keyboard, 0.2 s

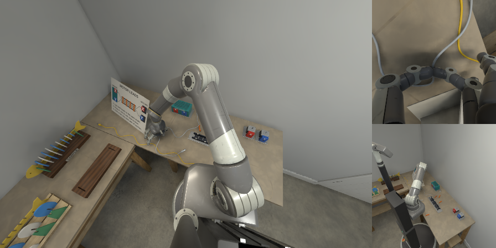R -210 858 430, -10 99 -6, -86 -12 -49, 0, tips 0 -13 160, 30 94 176, 0 5 162, -30 94 177. Base. Camera 1694, 0 85 53, 100 0 0

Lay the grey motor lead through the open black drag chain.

> a9 f18 w4
